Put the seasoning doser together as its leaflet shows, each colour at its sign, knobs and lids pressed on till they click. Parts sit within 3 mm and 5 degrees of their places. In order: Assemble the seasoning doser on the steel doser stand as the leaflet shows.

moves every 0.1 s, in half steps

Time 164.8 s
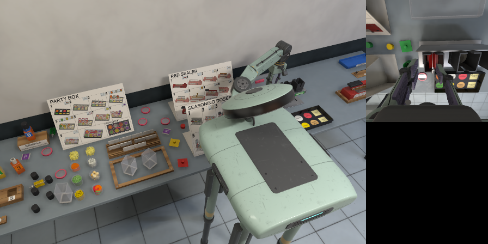C547 R637778600499600500595501532046e575738541

R400490461498522499500
R391494456497524501500e358478499
R395498458497524501500e372484488
R393502457496524500500e378492482
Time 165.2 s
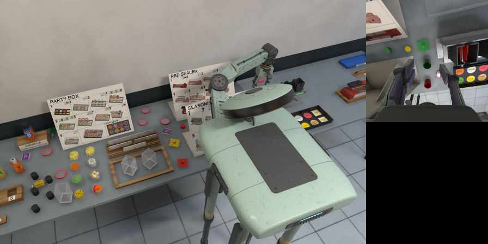C547 R615777591499600500599501515059e546734541

R398502460496522500500e390498478
R410502464497520501500e408498475
R435502472497516501500
R456502483497510501500
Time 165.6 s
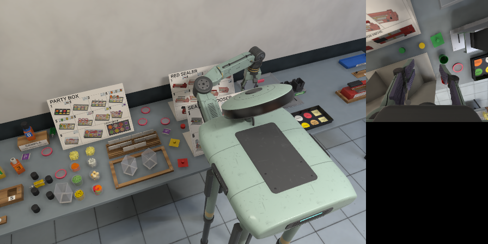C547 R598778584499600499600501502059e526734535

R481502493
hold
hold
R500500500
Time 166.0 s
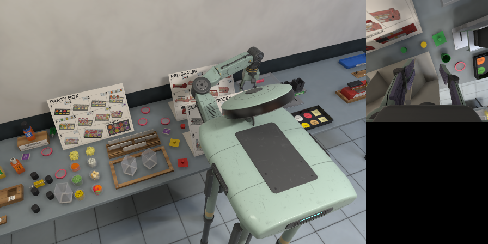C547 R597778583499600499600501501059e524734535

hold
B500503500
B500508500
B501513500
B501518500
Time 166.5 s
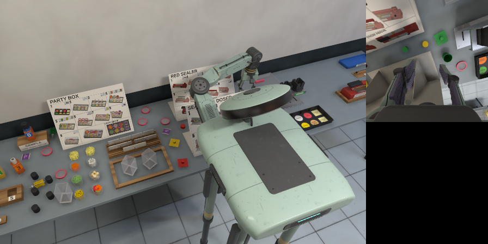C547 R594778582499600499600501501059e521734534

B501524500
B501528500
B501532500
B501535500
